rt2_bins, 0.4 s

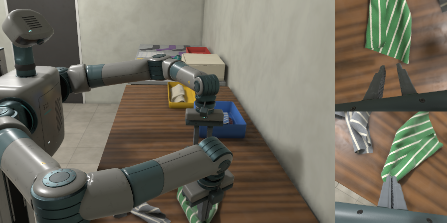R 656 -299 67, 0 34 -94, 86 49 17, 2. L 667 -7 106, 0 0 -100, -100 -2 0, 30. Base. Camera 567 -1032 676, -3 93 -37, 100 4 2

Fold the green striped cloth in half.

0 128 128 128 128 128 128 255 139 105 117 128 128 128 195 128 128 128
